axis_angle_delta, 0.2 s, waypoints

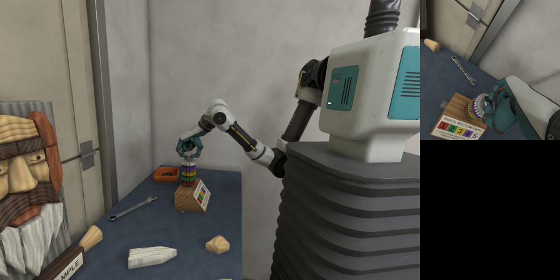R 443 -288 1019, 1 1 -100, 91 -41 0, 4, tips 18 33 106, 20 60 109, 6 44 64, -10 40 58, -21 41 52. Base. Camera 494 480 1275, -17 -96 -23, -99 16 4

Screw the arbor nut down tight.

position: -0.2 0.2 0.0; rotation: 0.03 -0.02 -1.00 51.5; gripper: 0.0; thumb: 0.1 0.7 -0.4; index: 0.1 -1.1 -0.6; middle: 0.0 0.1 -0.2; ring: -0.1 0.1 -0.1; little: 0.0 0.0 0.0
base: 0.0 0.0 0.0
